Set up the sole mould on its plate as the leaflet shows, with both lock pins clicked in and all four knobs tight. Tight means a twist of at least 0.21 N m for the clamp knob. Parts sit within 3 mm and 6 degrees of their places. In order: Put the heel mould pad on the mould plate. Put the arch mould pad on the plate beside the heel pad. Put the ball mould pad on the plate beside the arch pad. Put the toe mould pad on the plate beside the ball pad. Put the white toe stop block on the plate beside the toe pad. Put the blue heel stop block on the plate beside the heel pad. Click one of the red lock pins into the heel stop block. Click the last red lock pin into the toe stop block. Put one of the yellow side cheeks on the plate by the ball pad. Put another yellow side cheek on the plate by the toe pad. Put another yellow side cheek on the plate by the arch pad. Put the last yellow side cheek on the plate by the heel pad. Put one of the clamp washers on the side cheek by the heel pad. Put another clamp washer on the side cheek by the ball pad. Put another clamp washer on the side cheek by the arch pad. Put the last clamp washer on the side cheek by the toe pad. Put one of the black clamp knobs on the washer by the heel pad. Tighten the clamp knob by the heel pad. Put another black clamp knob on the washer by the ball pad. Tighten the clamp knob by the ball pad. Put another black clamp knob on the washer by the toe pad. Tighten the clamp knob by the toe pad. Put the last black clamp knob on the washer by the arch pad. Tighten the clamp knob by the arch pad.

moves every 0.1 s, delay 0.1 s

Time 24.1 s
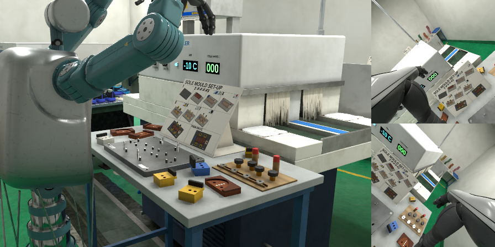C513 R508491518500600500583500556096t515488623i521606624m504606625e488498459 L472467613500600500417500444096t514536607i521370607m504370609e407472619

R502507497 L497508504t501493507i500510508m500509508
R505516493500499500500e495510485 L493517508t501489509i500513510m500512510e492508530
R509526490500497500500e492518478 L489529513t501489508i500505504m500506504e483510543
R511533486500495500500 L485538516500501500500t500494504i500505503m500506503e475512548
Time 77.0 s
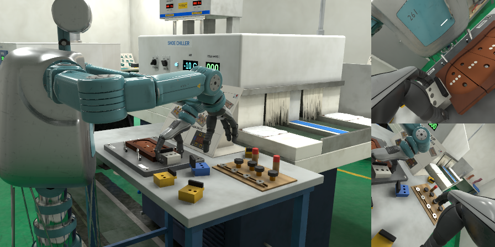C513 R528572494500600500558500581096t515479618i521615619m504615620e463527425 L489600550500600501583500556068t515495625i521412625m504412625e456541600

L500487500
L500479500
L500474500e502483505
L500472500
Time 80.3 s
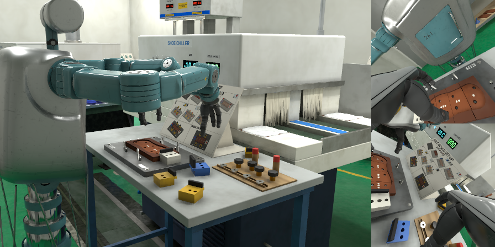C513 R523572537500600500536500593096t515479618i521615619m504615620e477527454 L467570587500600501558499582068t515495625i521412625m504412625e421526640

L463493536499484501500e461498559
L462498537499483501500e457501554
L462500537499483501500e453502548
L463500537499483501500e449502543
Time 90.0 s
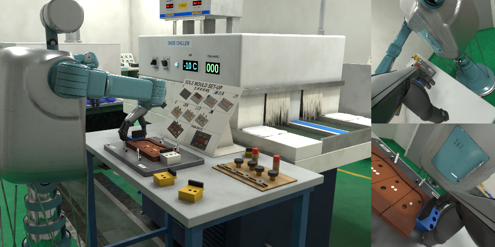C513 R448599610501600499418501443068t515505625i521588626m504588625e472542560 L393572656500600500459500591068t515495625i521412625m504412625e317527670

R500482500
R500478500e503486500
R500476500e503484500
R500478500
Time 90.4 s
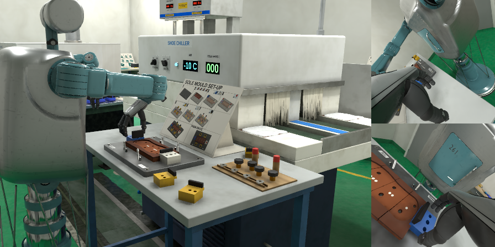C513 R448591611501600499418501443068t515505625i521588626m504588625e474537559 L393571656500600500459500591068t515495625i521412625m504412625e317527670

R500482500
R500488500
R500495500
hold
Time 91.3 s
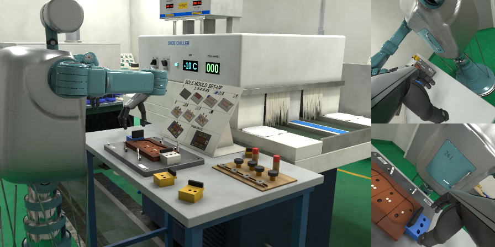C513 R448585611501600499418501443068t515502625i520594626m504575621e474534559 L393572656500600500459500591068t515495625i521412625m504412625e317527670

Rt501486498i496512498m502469455
Rm502485467
hold
Rm500499495
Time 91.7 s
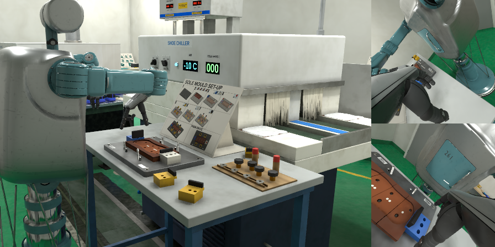C513 R448585611501600499418501443071t515488623i516606624m506544576e474534559 L393572656500600500459500591068t515495625i521412625m504412625e317527670

hold
R502495499500501500500t500511502i500495502
R505487497500502500500t500516502i500489502
R515482492500506500500t499516501i499489501
R528484486500512500500t499511500i499488500
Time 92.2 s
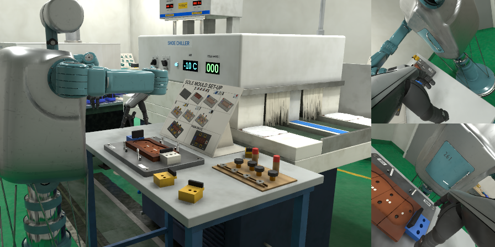C513 R449582610501600499416501445056t515499625i516598626m506544575e477532557 L393572656500600500459500591068t515495625i521412625m504412625e317527670

R538489481500520500500t500510500i500489500e527494466
R544494477500527500500t500512500i500488500e530496457
R546497476500531500500t500514500i500488500e528499452
R547499476500533501500i500489500e523501450
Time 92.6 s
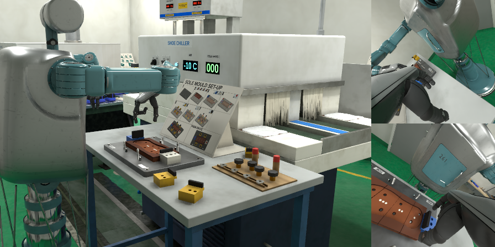C513 R466578602501600499403501475036t515513625i515584626m506544575e489531540 L393572656500600500459500591068t515495625i521412625m504412625e317527670

R547500476500534501500t500500499i500498500e519501451
R547500475500533500500t501504499i501494499m500500498e515500452
R547500475500533499500t500501500i500496500m500500499e511500454
R547500476500533499500t500502500i500496500e507499457
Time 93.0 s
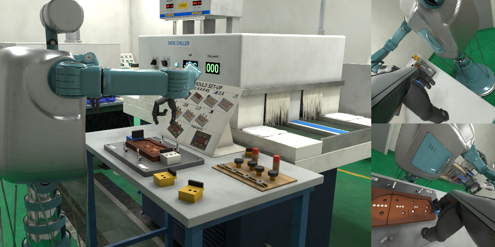C513 R486578592500600499403501523026t515519624i516576625m506544574e496531519 L393572656500600500459500591068t515495625i521412625m504412625e317527670

R546500476500533500500t500506499i500492499m500500498e504499460
R546500476500533500500t500501500i500498500m500500501e502499462
R547500476500533500500i500501500e500499465
R547501475500533500500t500497501e499498469
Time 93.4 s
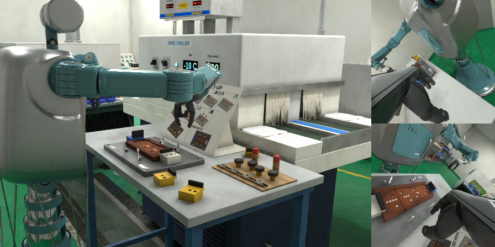C513 R506577582500600499425501567019t515523624i516570625m506543573e497530504 L393572656500600500459500591068t515495625i521412625m504412625e317527670

R547500475500533499500
R546500476500533499500
R546500476501533499500
R547500476501533499500
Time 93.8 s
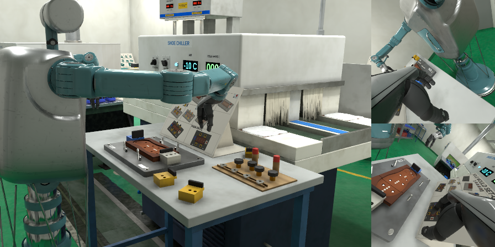C513 R526578572499600499466501594023t515520625i516573625m506544574e496530493 L393572656500600500459500591068t515495625i521412625m504412625e317527670

R547500476500533499500
R547500476500534500500e498494490
R546500476500532499500e499493494
R546501476500530499500e500496499
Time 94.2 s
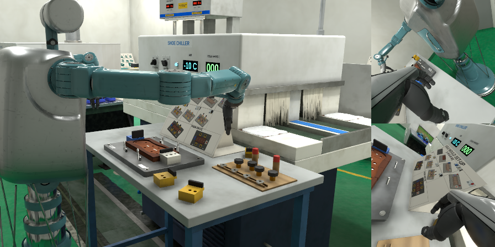C513 R546578562499600500514500599023t515520625i516573625m506544574e496528488 L393572656500600500459500591068t515495625i521412625m504412625e317527670

R543504478500524499500e502500506
R538509481500515499500e503504513
R527513487500507499500
R513515493
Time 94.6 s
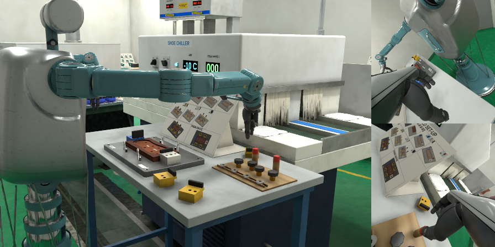C513 R564580553500600500543500590023t515520625i516573625m506544574e496529493 L393572656500600500459500591068t515495625i521412625m504412625e317527670

R504512498
R501506500
hold
hold
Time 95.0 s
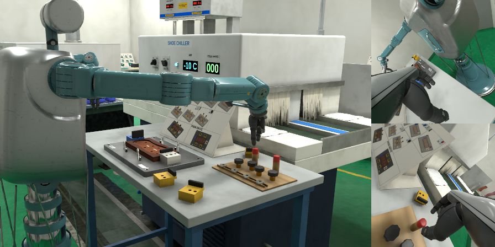C513 R566584552500600500544500590023t515520625i516573625m506544574e497531494 L393572656500600500459500591068t515495625i521412625m504412625e317527670

hold
R500504500
R500508501
R500512501
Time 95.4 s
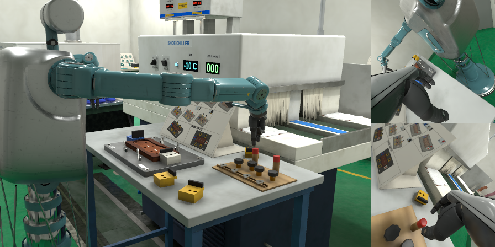C513 R566586553500600500544500590023t515520625i516573625m506544574e497532494 L393572656500600500459500591068t515495625i521412625m504412625e317527670

R500514501
R500514500
R500513499t500504500i499498500
R500509500t500506500i499496500
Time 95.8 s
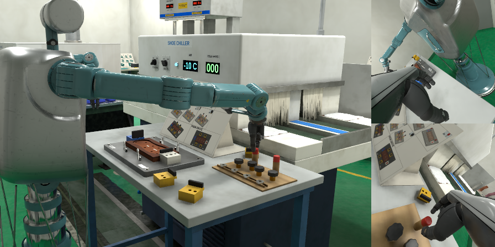C513 R566591553500600500544500590023t515520625i515573625m506544574e496535495 L393572656500600500459500591068t515495625i521412625m504412625e317527670

R500506500t500506500
Rt500505500i500495500
Rt500505500i500495500
Rt500505500i500495500
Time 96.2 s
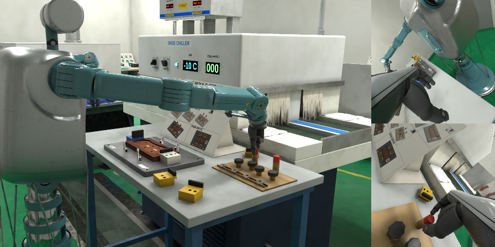C513 R566593553500600500544500590013t515527625i515568625m506543574e496536495 L393572656500600500459500591068t515495625i521412625m504412625e317527670

Rt500505500i500495500
Rt500504500i500495500
Rt500500499i501495500
R500499500t500502499i500498499
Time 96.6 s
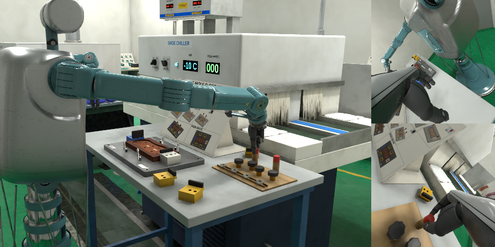C513 R566593553500600500544500590008t515530625i515564626m506543574e496535495 L393572656500600500459500591068t515495625i521412625m504412625e317527670

R500490500t501515495i502486495m500500498
R500479500t503529489i504475489m500500497
R500466500t504537483i506467484
R498458501m500500497
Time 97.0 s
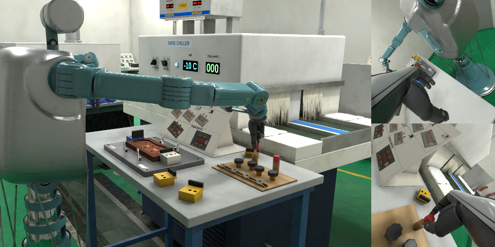C513 R566585553500600500544500590005t515533624i515562625m506544572e497532494 L393572656500600500459500591068t515495625i521412625m504412625e317527670

R488457507m500500497e498477489
R476463512i506467483m500500497e496478482
R464476518500501500500t505534484m500500497e494484477
R457490522500502501500
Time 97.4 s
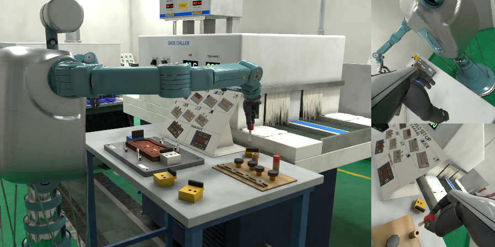C513 R557569557501600500544500590004t515533624i516563625m506544569e495524487 L393572656500600500459500591068t515495625i521412625m504412625e317527670

R453497524500502501500m500500497
R452499525500502501500
R452500525500502500500m500500497
R452500525500502500500
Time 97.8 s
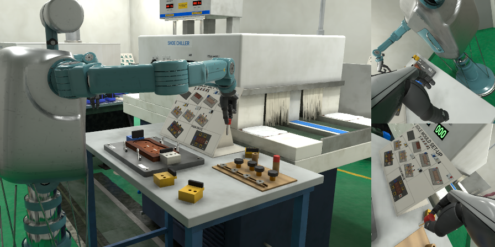C513 R536569567501600500547500588004t515533624i516562625m506544566e493522481 L393572656500600500459500591068t515495625i521412625m504412625e317527670

R453500525500502501500m500501497e500492502
R453500525501502501500
R452500525501502501500
R452500525500502501500
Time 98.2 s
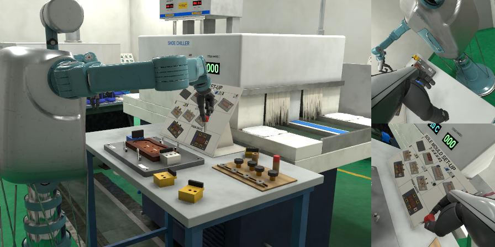C513 R516569577501600500550500587005t515533624i516563625m506545563e494519484 L393572656500600500459500591068t515495625i521412625m504412625e317527670

R453499525500502501500
R453500525500502501500e505491524
R452500525500502501500
R452500525500502500500
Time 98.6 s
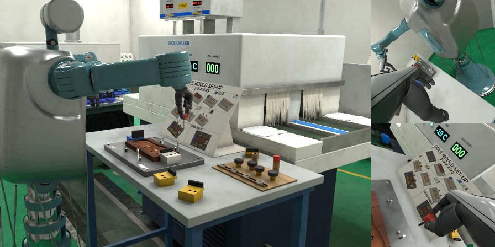C513 R496569587500600500552500585005t515533624i516563625m506545563e496516494 L393572656500600500459500591068t515495625i521412625m504412625e317527670

R453500525500503500500
R453500525
R452500525500502501500
R452500525500502500500e495493548
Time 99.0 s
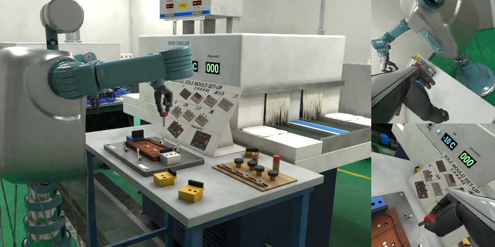C513 R475569598500600500555500583005t515533624i516563625m506545563e496514512 L393571656500600500459500591068t515495625i521412625m504412625e317527670

R453501524500502500500t506534484e489491552
R453503524500502500500
R456510523
R461517521500501500500
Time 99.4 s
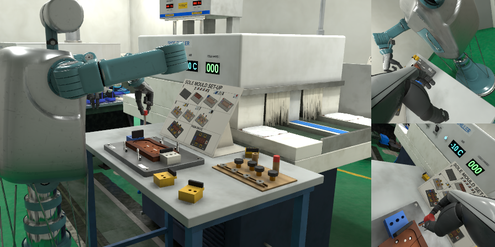C513 R455571607500600500557500582005t515533624i516562625m506545563e491513533 L393572656500600500459500591068t515495625i521412625m504412625e317527670

R474521514
R486521507
R495518502e498508507
R498513500501500501500
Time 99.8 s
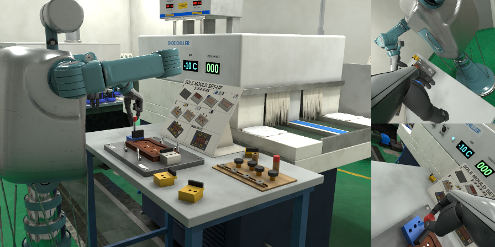C513 R448579611500600500558500581005t516533624i516562625m506545563e487517542 L393572656500600500459500591068t515495625i521412625m504412625e317527670

R500508500
R501504500
R501502500
hold
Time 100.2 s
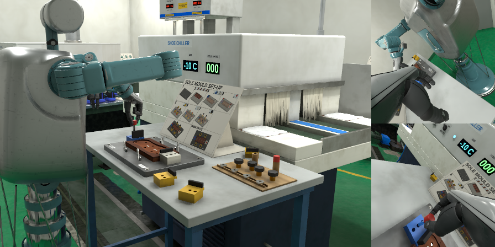C513 R448581611499600500558500581005t516533624i516562625m506545563e487519542 L393571656500600500459500591068t515495625i521412625m504412625e317527670

hold
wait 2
R499501499500501498500
R499503499501501498500
R499504499501500499500
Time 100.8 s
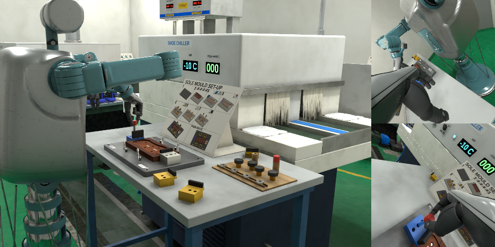C513 R448582611501600500559499581005t516533624i516562625m506545563e487519543 L393572656500600500459500591068t515495625i521412625m504412625e317527670

R500504499
R500503500
R500503500
R500504500
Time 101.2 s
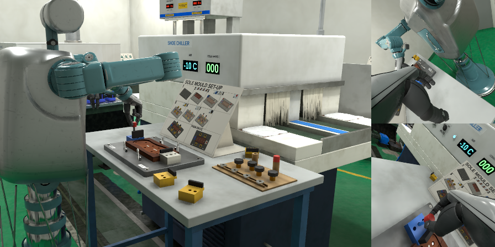C513 R448583611501600501559498581005t516533624i516562625m506545563e487520543 L393572656500600500459500591068t515495625i521412625m504412625e317527670

R500504500
hold
hold
hold
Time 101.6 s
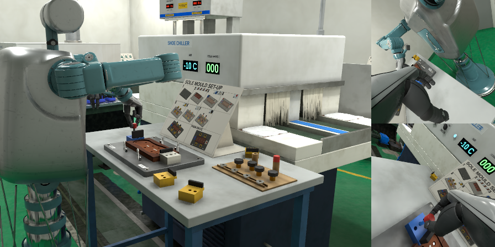C513 R448585611501600501559498581005t516533624i516563625m506545563e487521543 L393572656500600500459500591068t515495625i521412625m504412625e317527670

R500504500
R500509500
R500512500
R500512500
R499513499
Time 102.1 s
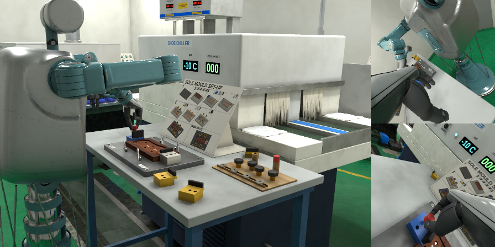C513 R448588611501600501558498581005t516533624i516562625m506545563e487523544 L393571656500600500459500591068t515495625i521412625m504412625e317527670

R500514500
R500515499e498505503
R500516499499500500500e498506503
R500514500t506534484
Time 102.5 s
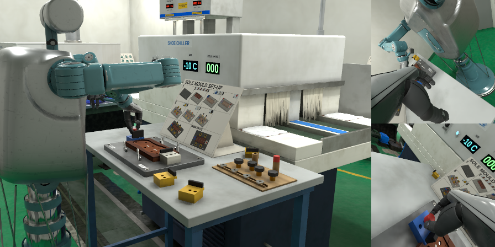C513 R448592611502600502559498581005t516533624i516562625m506545563e486525544 L393571656500600500459500591068t515495625i521412625m504412625e317527670

R500513499
R500512499
R500511499
Rt504534483
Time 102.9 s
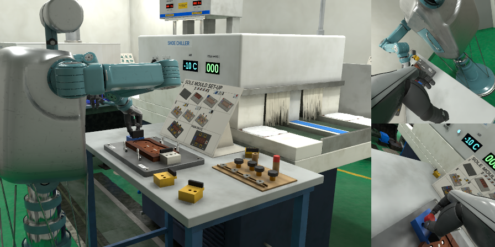C513 R448594611502600502558497581005t516533624i516562625m506545563e486527544 L393571656500600500459500591068t515495625i521412625m504412625e317527670

hold
hold
R500505500
R500500500
R500498500
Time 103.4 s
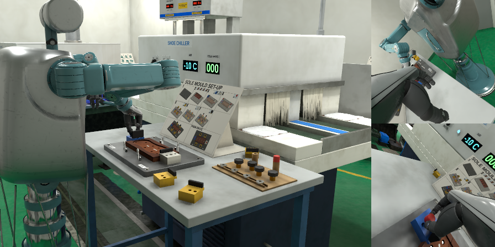C513 R448594611502600501559498581005t515533623i516562625m506545563e486527544 L393572656500600500459500591068t515495625i521412625m504412625e317527670

R500498500
R500498500
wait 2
Rt502518494i503482494
Rt500501500i500499500
Rt500499500i500501500
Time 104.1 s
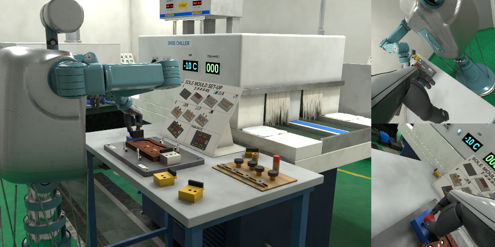C513 R448594611502600501559498581006t515532624i516563625m506545563e487526544 L393571656500600500459500591068t515495625i521412625m504412625e317527670

Rt500499500i500501500
Rt500499499i500501499
Rt500498499i500502499
Rt500491500i500508500m500499504
Ri500508500m500499506
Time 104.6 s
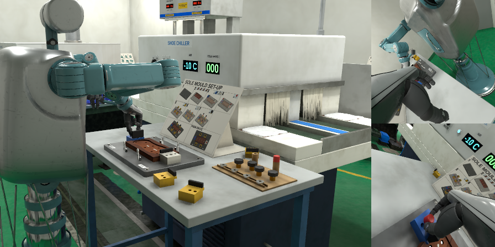C513 R448593611502600501559498581010t515530623i516566625m506545563e487526544 L393571656500600500459500591068t515495625i521412625m504412625e317527670

Rt500494501i499505501
Ri499500500m500500506
R500494499i500499500m500500506
R500484499
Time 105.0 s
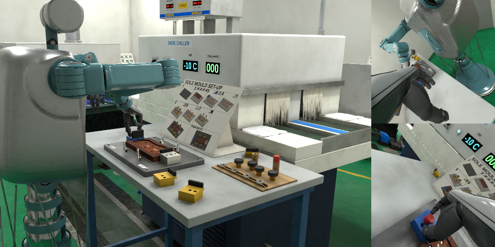C513 R448593611502600501559498581020t515522624i515572625m506544570e487526544 L393572656500600500459500591068t515495625i521412625m504412625e317527670

R506476497t500498500i500501500e503482492
R515472490500501500500e508477481
R528475482500503500500m500500501
R538485476500504500500i500501500
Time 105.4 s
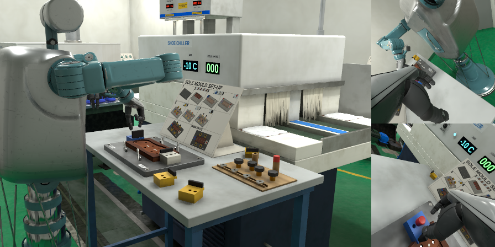C513 R452583608502600501559498580022t515521624i515573625m506544574e490518536 L393572656500600500459500591068t515495625i521412625m504412625e317527670

R544493473500505500500
R546498471500506500500
R546500471499507500500e509499453
R546501472499507500500e505498456
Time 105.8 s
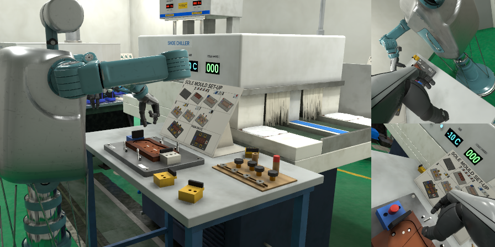C513 R471580597502600501566498575023t515520624i515573625m506543574e496518516 L393572656500600500459500591068t515495625i521412625m504412625e317527670

R546500472500507500500e502499456
R546500471500507500500
R546500471500507500500
R546500471500507500500
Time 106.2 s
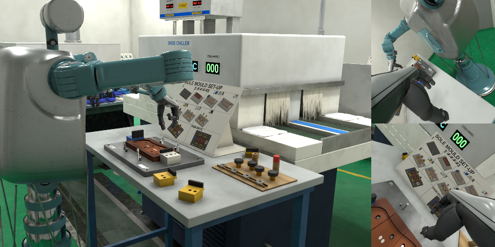C513 R491580585501600501573498568023t515520624i515573625m506543574e497518498 L393571656500600500459500591068t515495625i521412625m504412625e317527670

R546500472500507500500
R546500472500507500500e493500471
R546500471500507500500
R546499471500507500500
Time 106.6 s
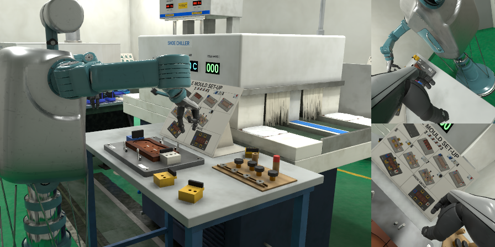C513 R510580574501600501579499561023t515520624i515573625m506543574e494519484 L393571656500600500459500591068t515495625i521412625m504412625e317526670

R546501471499507500500
R546500472499507500500
R545500472500507500500
R546500472500507500500e497501492
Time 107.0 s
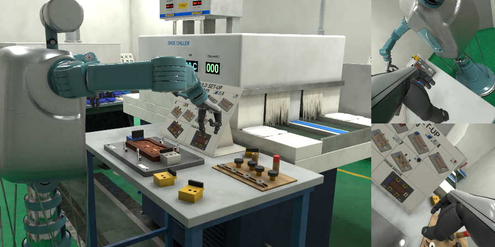C513 R530580562500600500585500552023t515520624i515573625m506543574e492521477 L393572656500600500459500591068t515495625i521412625m504412625e317526670

R546500471500507500500e498499495
R546499472500507500500e499500498
R546499471500507500500e501501502
R546500471500507499500
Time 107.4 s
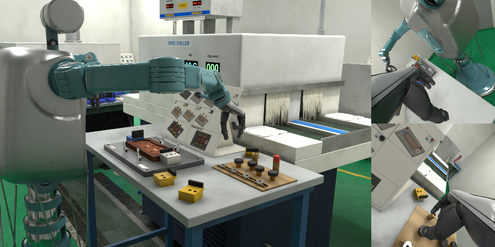C513 R550580550499600500590500544023t515520624i515573625m506543574e492521477 L393571656500600500459500591068t515495625i521412625m504412625e317527670

R546501471500507499500
R545500472500506499500
R542501473500505500500
R538503477
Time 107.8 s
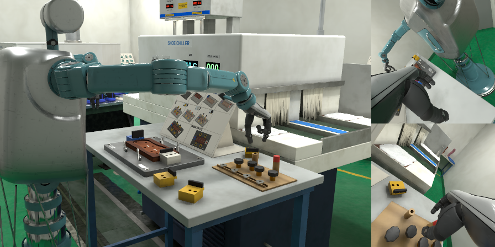C513 R569580538500600500594500535023t515520624i515573625m506543574e494523482 L393572656500600500459500591068t515495625i521412625m504412625e317527670

R529507483499502499500
R517510490
R506510495
R502505499
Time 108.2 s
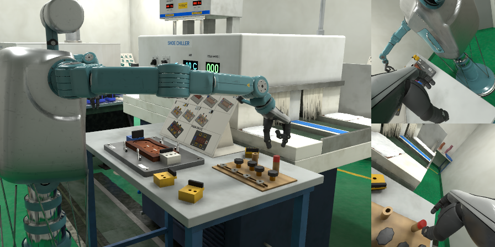C513 R580583532500600500594500533023t515520624i515573625m506543574e495526487 L393572656500600500459500591068t515495625i521412625m504412625e317527670

hold
hold
hold
R500503499
